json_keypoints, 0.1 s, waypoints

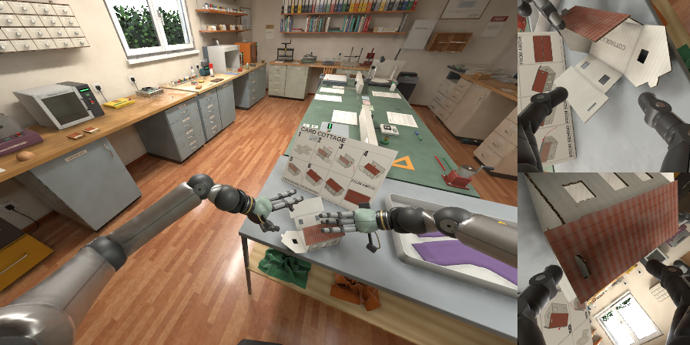R 538 -224 950, 30 76 -57, -53 63 56, 87, tips 0 -53 145, 23 102 129, 0 52 146, -23 102 129. L 515 -43 972, 19 -77 -61, -43 49 -76, 74, tips 0 46 145, 23 -101 130, 0 -45 147, -23 -101 130. Base. Camera 139 7 1498, 76 8 -64, 10 -100 0
{"right": {"points": [501.6, -315.7, 1018.1, 566.5, -258.3, 919.3, 509.5, -190.2, 979.8], "thumb": [0.0, -53.5, 145.2], "index": [23.0, 102.1, 129.2], "middle": [0.0, 51.6, 146.4], "ring": [-23.0, 102.1, 129.4]}, "left": {"points": [491.3, 49.1, 1045.6, 494.4, -19.9, 936.9, 534.9, -66.0, 1007.8], "thumb": [0.0, 46.1, 145.1], "index": [23.0, -101.3, 130.4], "middle": [0.0, -45.4, 146.7], "ring": [-23.0, -101.3, 130.4]}, "base": [0.0, 0.0, 0.000]}

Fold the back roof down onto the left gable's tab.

{"right": {"points": [496.3, -315.1, 1018.6, 563.8, -258.9, 920.7, 501.8, -190.7, 976.1], "thumb": [0.0, -53.1, 145.0], "index": [23.0, 102.0, 129.1], "middle": [0.0, 51.4, 147.0], "ring": [-23.0, 101.8, 129.8]}, "left": {"points": [486.8, 54.8, 1043.2, 484.5, -13.4, 931.1, 538.5, -61.0, 1009.3], "thumb": [0.0, 53.8, 145.0], "index": [23.0, -103.3, 129.2], "middle": [0.0, -51.6, 146.6], "ring": [-23.0, -103.3, 129.2]}, "base": [0.0, -0.1, 0.000]}
